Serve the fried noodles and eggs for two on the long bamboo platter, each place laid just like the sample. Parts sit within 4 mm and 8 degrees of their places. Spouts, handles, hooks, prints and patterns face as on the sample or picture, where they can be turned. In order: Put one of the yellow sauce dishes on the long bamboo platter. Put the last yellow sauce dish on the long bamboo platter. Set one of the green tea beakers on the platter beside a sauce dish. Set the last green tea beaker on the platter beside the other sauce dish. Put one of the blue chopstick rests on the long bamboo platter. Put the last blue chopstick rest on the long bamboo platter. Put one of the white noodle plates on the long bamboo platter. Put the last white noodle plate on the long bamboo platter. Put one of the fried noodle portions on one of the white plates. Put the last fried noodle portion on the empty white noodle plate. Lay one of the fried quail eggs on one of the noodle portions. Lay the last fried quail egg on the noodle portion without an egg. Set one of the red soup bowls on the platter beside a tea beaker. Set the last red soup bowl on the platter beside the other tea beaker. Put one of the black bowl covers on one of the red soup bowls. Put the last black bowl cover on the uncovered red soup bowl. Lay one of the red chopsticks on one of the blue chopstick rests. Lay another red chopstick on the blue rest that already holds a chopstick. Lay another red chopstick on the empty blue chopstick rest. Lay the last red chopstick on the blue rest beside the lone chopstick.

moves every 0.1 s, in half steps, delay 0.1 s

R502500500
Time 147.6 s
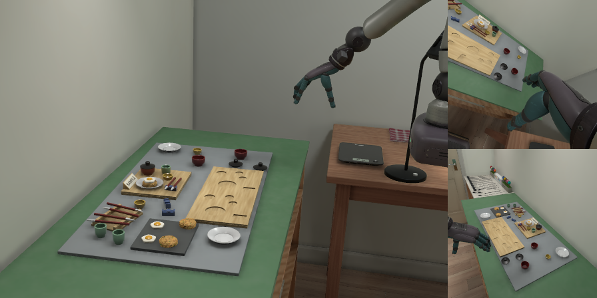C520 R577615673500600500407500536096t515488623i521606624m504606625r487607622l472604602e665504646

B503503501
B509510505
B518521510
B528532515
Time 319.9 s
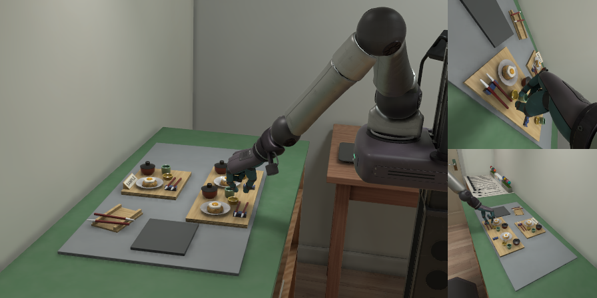C520 R512655592503592538400501505004t515533625i516560626m506543575r491540566l479539559e579536541

R366490453486430497500
R363492450486428499500
R361494448489426502500e405484676
R365494449489428504500e409502685
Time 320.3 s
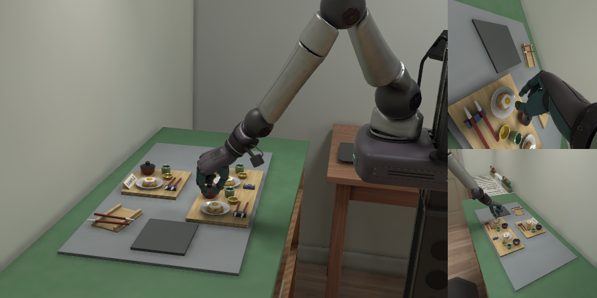C520 R491655584492595531406503467004t515533625i516561626m506543575r491540566l479539559e563529566

R378494455493434505500e420518678
R393496462495442505500e431532676
R407498466497448504500e438548684
R416498468497454504500
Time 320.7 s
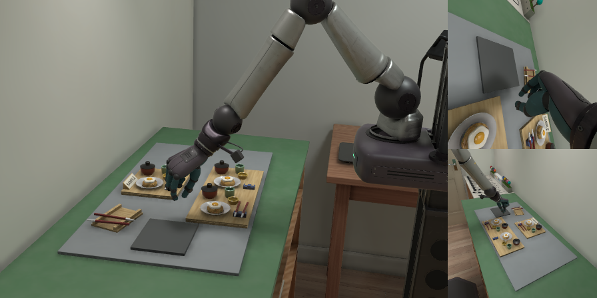C520 R472655577481595524422501438004t515533625i516561626m506543575r491540566l479539559e552532593

R420498471499456506500e451600713
R419494475499460508500e459628702
R414490472499458508500e462658674
R399490465501448508500e459696635
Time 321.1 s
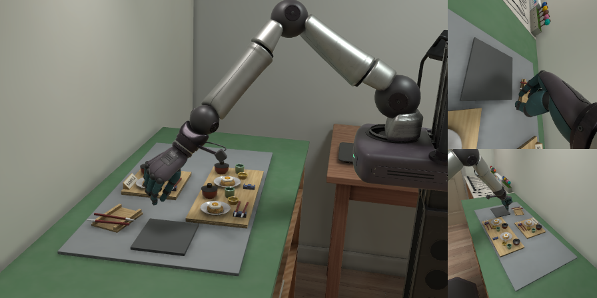C520 R459655572474595520438499421004t515533625i516561626m506543575r491540566l479539559e544549623

R385494462504440511500
R379506461506436511500
R392520466506442511500
R424538474504456509500
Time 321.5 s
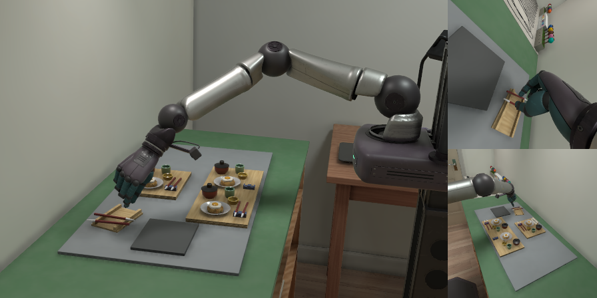C520 R440655565464593513466500406004t515533625i516561626m506543575r491540566l479539559e537580631

R456544486503472507500
R481532494
R494516499
hold
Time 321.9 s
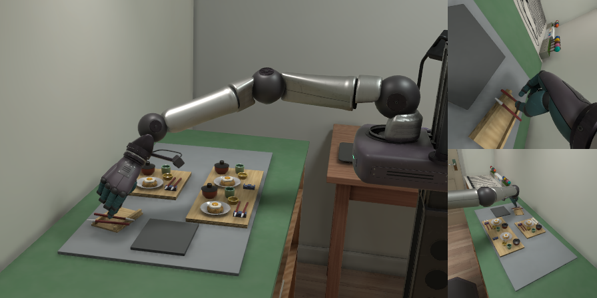C520 R434661563461592509478500403004t515533625i516561626m506543575r491540566l479539559e534591625

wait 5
R502496500
hold
hold
hold
R502510502
